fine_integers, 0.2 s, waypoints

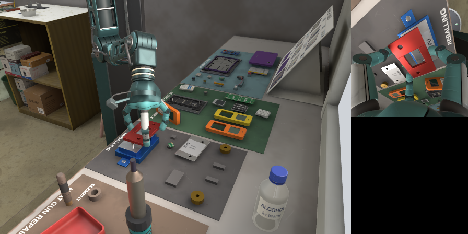R 357 157 77, 1 1 -100, -100 -8 -1, 85, tips 0 -49 152, 46 26 152, -43 25 152. Base. Camera 982 251 518, -85 -2 -53, -2 100 0
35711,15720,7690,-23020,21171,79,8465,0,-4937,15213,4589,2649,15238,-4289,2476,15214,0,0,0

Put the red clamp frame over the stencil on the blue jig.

34749,13820,7379,-23060,21204,55,7006,0,-4259,15137,3378,1943,15134,-3389,2226,15114,-1,0,0
